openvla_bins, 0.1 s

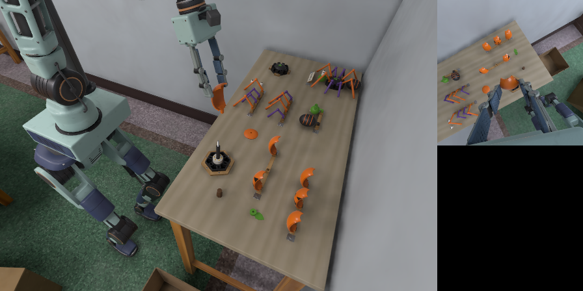R -10 -163 674, 26 78 58, -63 59 -50, 48. Base. Camera 1569, 1 -65 -76

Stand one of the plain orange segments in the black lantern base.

131 129 133 128 129 129 77 128 128 128
